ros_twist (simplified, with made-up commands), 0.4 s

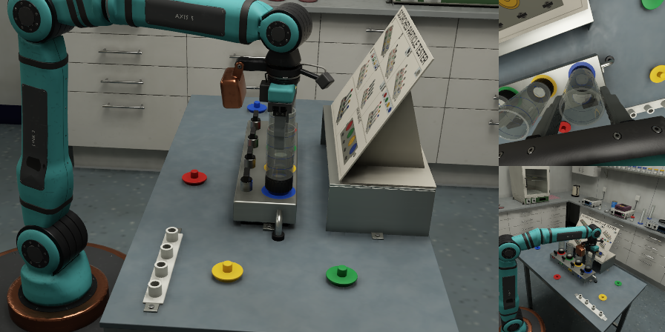R 641 145 185, 0 0 -100, 45 -89 0, 57. Base. Camera 1331 -956 753, -51 74 -44, 81 58 2

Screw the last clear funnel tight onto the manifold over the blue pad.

twist: {linear: {x: 0.000, y: 0.000, z: 0.000}, angular: {x: 0.00, y: 0.00, z: 0.00}}
gripper: {position: 0.070}
cmd_vel: {linear: {x: 0.000, y: 0.000}, angular: {z: 0.000}}
